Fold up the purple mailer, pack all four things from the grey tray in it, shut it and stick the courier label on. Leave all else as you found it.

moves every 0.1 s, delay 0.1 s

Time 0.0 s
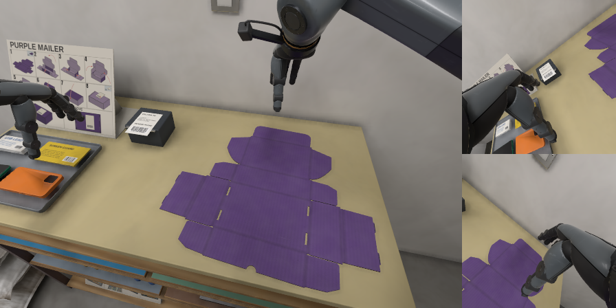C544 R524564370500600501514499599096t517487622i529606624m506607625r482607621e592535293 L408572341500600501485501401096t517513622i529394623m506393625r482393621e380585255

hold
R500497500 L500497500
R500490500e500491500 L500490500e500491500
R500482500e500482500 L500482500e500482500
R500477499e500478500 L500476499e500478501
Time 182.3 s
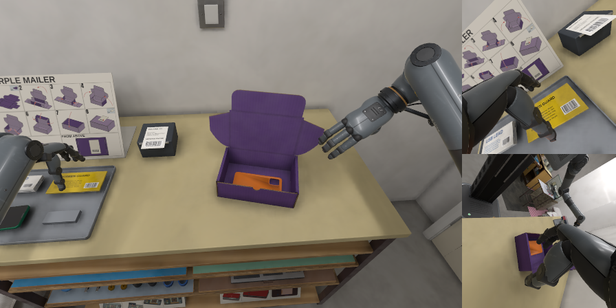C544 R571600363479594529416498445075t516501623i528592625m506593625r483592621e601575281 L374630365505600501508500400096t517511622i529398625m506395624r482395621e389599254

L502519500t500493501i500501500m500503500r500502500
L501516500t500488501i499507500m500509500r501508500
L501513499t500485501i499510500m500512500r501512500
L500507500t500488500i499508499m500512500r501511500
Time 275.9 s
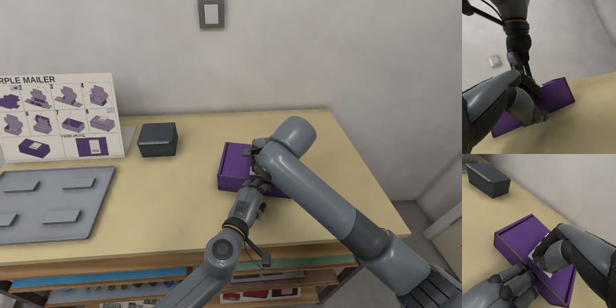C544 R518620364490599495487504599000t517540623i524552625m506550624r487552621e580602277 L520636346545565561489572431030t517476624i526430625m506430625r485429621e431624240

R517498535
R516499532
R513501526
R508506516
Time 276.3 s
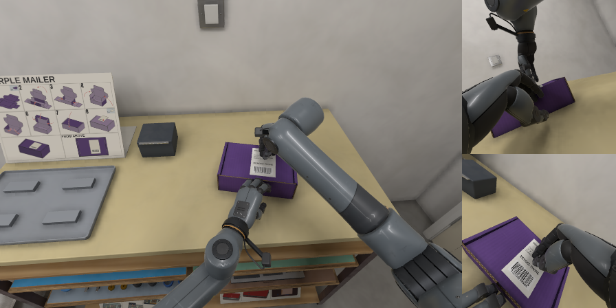C544 R524619376490599494487504599000t517540623i524551625m506550624r487552621e579597281 L520636346545565561489572431030t517476624i526430625m506430625r485429621e431624240

R504511507
R502511501
R501509500
R500505500
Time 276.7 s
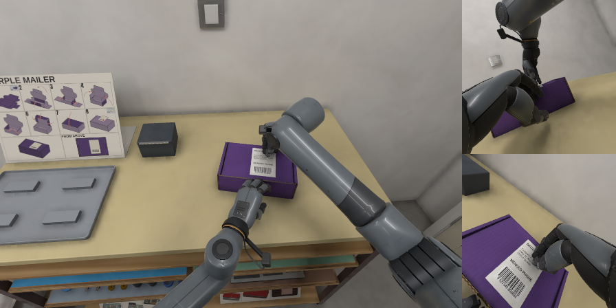C544 R526623381490599495487504599000t517540623i524551625m506550624r487552621e578596283 L520636346545565561489572431030t517476624i526430625m506430625r485429621e431624240

hold
R500503499
hold
R500503498
R499504492
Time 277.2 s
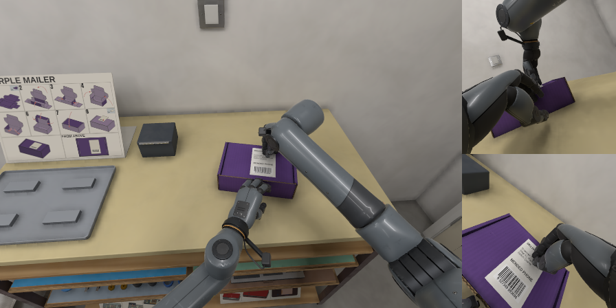C544 R526624381490599496487503599000t517540623i524551624m506549623r487552621e578597283 L520636346545565561489572431030t517476624i526430625m506430625r485429621e431624240

R498504486
R497504481
R497505479499499500500
R497505478e509507488
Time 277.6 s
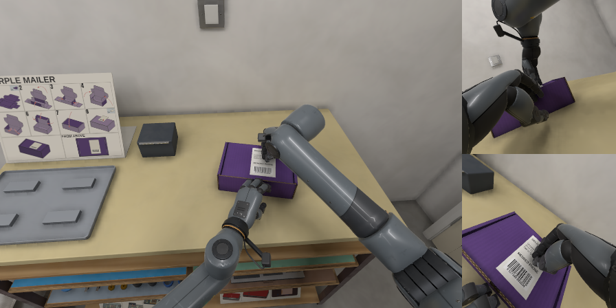C544 R525624376490599496487503599000t517540623i524551624m506549623r487552621e579599280 L520636346545565561489572431030t517476624i526430625m506430625r485429621e431624240

R496505478
R496505478
R497506478
R497506480
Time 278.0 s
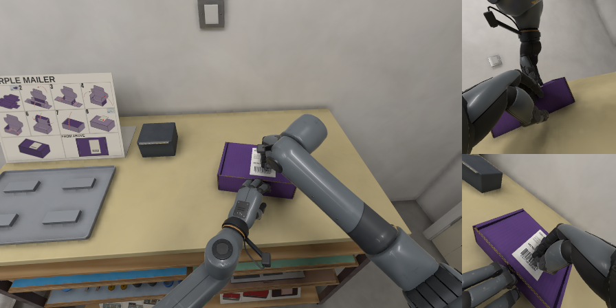C544 R524624367490599496486503599000t517540623i524551624m506549623r487552621e583602275 L520636346545565561489572431030t517476624i526430625m506430625r485429621e431624240

R497504484
R499496490t500498500i500503500m500506501r500504501
R501486496t500499500m500505501r500503500 L499499500t500502500i500498500m500498500r500498500
R507475499501498500500t500492501i501510501m500511501r499508500 L495494494t500508500i501493500m500492500r499493500
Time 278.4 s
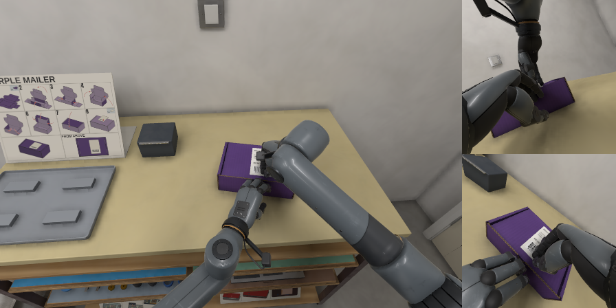C544 R523623361490599495486504599000t516539623i524552624m506552624r487554621e584604271 L520636346545565561489572431030t517476624i526430625m506430625r485429621e431624240

R516472497502496501500t500487501i501515501m500513501r499513500 L489488489500499501500t500513500i501487500m500487500r499489500
R530477494504494501500t500483500i501516500m500516500r498517500 L480485491500498502500t500513500i501488500m500487500r499488500
R541485492506493501500t500481500i502518500m500517500r498518500 L472484497500497503500
R545488492506492502500t500481500i502519500m500515500r498519500 L465484505500495505500
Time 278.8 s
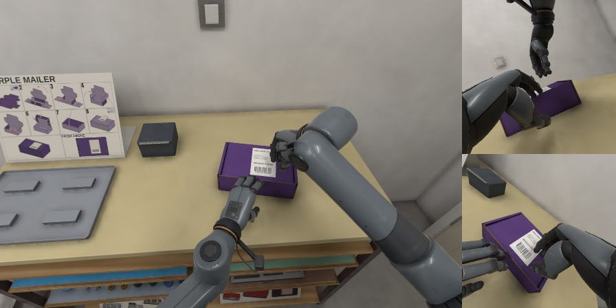C544 R533612360490599499480499598027t516525624i525568625m506568624r485569621e590602270 L513631343542566562489572431055t517489624i527417625m506417625r484417622e429623234

R546489492506491502500m500514500r499513500 L460484510500493507500m500499500
R546489492507491502500m500509500r499508500 L457484512500493507500e475493504
R545489491507492502500 L456485513500493507500e474491507
R541489492506493501500 L457484513501492507500e476491506
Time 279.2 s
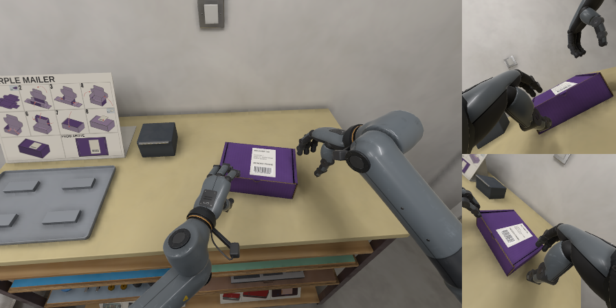C544 R553607356486599508467488594058t516509624i527584625m506584625r484584621e602600257 L495624347530570565489570430060t517491624i527416625m506415625r484415621e420620233

R536491494505493501500 L458485512501492507500e478491505
R529493495504494501500 L462487511500493506500
R522495496503496500500 L466488510500494505500
R511498498 L472490508500495505500
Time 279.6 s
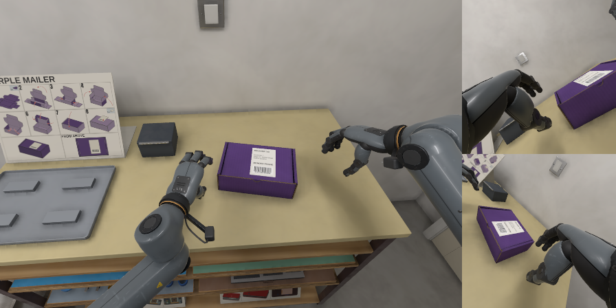C544 R568604354483598514458480589059t516509624i527585625m506585625r484585621e608597248 L477617352516571568490570429060t517491624i527416625m506415625r484415621e410616235

R503499500500500500500 L479492506500497504500
R500500500 L489496504500498502500
hold
hold
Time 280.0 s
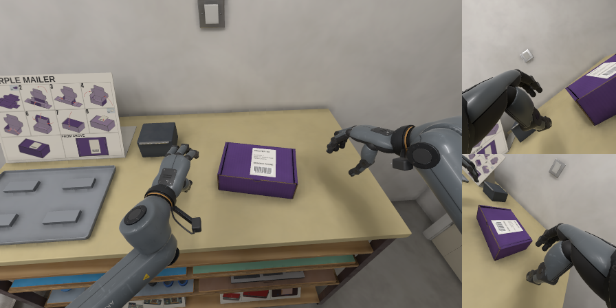C544 R570603354483597515457480588059t516509624i527585625m506585625r484585621e609597246 L469615354510572568489569429060t517491624i527416625m506415625r484415621e406614236

hold
hold
hold
hold
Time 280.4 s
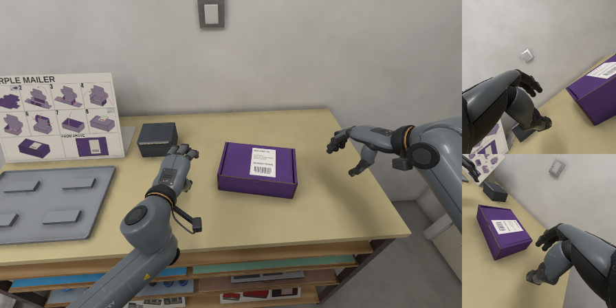C544 R570603354483598514458480588059t516509624i527585625m506585625r484585621e609597246 L469615354510572569490569429060t517491624i527416625m506415625r484415621e406614236

hold
hold
hold
hold
